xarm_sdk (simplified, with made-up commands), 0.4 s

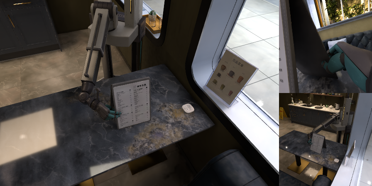R 640 379 121, -39 79 -47, 74 57 34, 0, tips 16 43 119, 24 58 122, 5 57 121, -8 28 65, -17 31 57. Camera 1211 704 1024, -64 -22 -74, -36 93 3
arm.set_servo_cartesian([640.5, 378.9, 121.4, 144.0, -54.2, 158.1])
arm.set_gripper_position(0)
arm.move_thumb(15.8, 43.5, 118.9)
arm.move_index(24.0, 57.7, 121.9)
arm.move_middle(5.2, 57.5, 121.2)
arm.move_ring(-8.0, 28.0, 64.8)
arm.move_little(-16.9, 30.6, 56.6)

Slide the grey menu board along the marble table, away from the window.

arm.set_servo_cartesian([711.6, 361.1, 122.1, 144.1, -54.2, 157.4])
arm.move_thumb(19.9, 67.8, 104.3)
arm.move_index(21.1, 44.1, 117.1)
arm.move_middle(5.0, 45.1, 114.9)
arm.move_ring(-8.1, 28.2, 63.1)
arm.move_little(-16.4, 30.6, 57.4)
